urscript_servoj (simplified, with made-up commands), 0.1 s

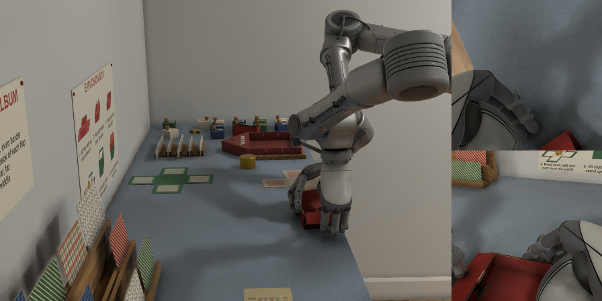R joints 96 47 -106 120 -153 43 -39, 551 0 29, -1 56 -83, 100 1 0, 90, tips 10 -3 134, 26 102 136, 7 104 136, -10 104 132. L joints 98 49 -107 100 -82 67 -22, 548 106 33, 2 -50 -87, 3 -87 50, 20, tips 15 -31 135, 25 -67 135, 6 -68 136, -11 -67 131. Torso joints 624. Base. Camera 737 1537 591, 2 -97 -26, -100 -2 -3
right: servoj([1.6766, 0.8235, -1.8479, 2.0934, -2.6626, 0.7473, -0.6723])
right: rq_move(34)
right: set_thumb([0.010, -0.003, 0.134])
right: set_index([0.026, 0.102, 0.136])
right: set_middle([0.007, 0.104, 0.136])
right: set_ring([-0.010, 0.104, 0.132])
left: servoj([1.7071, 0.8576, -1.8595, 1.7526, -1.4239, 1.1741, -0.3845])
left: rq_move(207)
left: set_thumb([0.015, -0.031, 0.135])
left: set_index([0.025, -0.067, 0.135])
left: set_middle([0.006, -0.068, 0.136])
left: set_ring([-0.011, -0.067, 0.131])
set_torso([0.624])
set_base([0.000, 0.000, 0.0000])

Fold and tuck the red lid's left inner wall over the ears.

right: servoj([1.6771, 0.8225, -1.8482, 2.0905, -2.6585, 0.7462, -0.6713])
right: rq_move(72)
right: set_thumb([0.007, 0.008, 0.135])
right: set_index([0.025, 0.095, 0.137])
right: set_middle([0.007, 0.104, 0.135])
right: set_ring([-0.011, 0.104, 0.132])
left: servoj([1.6587, 0.9228, -1.8134, 1.7786, -1.4016, 1.0876, -0.4265])
left: rq_move(200)
left: set_thumb([0.014, -0.028, 0.136])
set_base([0.000, 0.000, 0.0004])
